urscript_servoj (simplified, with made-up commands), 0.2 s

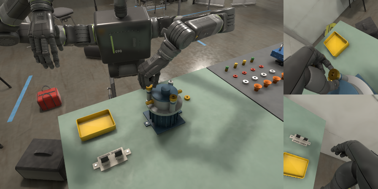R joints 135 58 -76 111 -86 102 -127, 436 -249 1130, 0 0 -100, 100 0 0, 96, tips 15 -12 123, 21 106 124, 4 106 125, -13 107 122, -28 104 102. L joints -59 143 85 96 126 -63 -32, 481 52 980, 0 0 -100, -5 100 0, 14, tips 15 -26 125, 15 -66 126, 6 -43 74, -10 -40 66, -21 -39 59. Torso joints 174. Base. Camera 1037 -51 1417, -76 10 -65, 17 98 -5
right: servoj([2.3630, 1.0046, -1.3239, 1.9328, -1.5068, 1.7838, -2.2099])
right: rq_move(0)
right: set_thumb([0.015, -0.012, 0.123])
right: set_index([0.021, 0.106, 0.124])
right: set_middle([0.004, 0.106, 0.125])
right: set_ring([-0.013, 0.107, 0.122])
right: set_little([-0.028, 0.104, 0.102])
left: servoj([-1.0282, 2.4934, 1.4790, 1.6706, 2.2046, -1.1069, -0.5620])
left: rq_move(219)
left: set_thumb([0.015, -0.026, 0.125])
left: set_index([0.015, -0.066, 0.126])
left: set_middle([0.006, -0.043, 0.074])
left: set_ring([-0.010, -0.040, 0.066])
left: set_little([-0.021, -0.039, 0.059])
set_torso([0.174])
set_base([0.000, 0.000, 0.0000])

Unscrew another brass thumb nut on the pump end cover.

right: servoj([2.3615, 1.0060, -1.3247, 1.9342, -1.5074, 1.7825, -2.2095])
left: servoj([-0.9575, 2.4667, 1.4053, 1.7589, 2.1114, -0.9979, -0.3214])
left: rq_move(255)
left: set_thumb([0.016, -0.036, 0.122])
left: set_index([0.017, -0.061, 0.123])
left: set_middle([0.006, -0.043, 0.072])
left: set_ring([-0.010, -0.040, 0.063])
left: set_little([-0.021, -0.039, 0.057])
set_base([0.000, 0.000, 0.0001])
